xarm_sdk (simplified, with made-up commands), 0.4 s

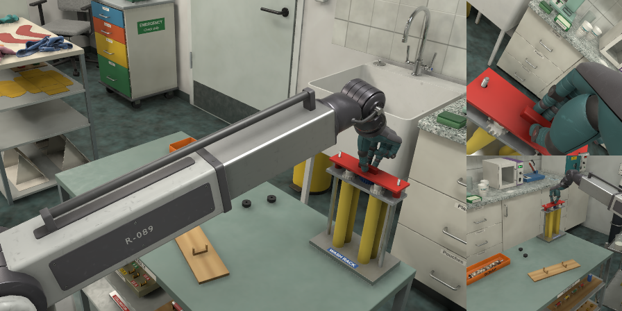R 831 156 270, 0 3 -100, 95 32 1, 11, tips 15 34 122, 23 61 122, 6 60 123, -8 28 65, -17 31 56. Base. Camera 147 -568 818, 37 79 -49, 91 -41 2
arm.set_servo_cartesian([831.3, 155.8, 270.3, 179.3, -1.8, 108.4])
arm.set_gripper_position(99)
arm.move_thumb(14.9, 34.4, 122.1)
arm.move_index(23.1, 60.6, 122.5)
arm.move_middle(6.5, 60.1, 123.0)
arm.move_ring(-8.4, 28.3, 65.0)
arm.move_little(-16.9, 31.2, 56.4)
base.move(0.0, 0.0, 0.0)

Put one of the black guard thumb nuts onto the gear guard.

arm.set_servo_cartesian([829.6, 160.0, 282.8, 179.3, -1.8, 109.2])
arm.set_gripper_position(280)
arm.move_thumb(14.8, 23.2, 121.9)
arm.move_index(23.1, 72.1, 122.7)
arm.move_middle(6.5, 71.6, 122.7)
arm.move_ring(-8.1, 29.3, 70.1)
arm.move_little(-17.9, 31.1, 64.0)
base.move(0.2, -0.1, 0.0)
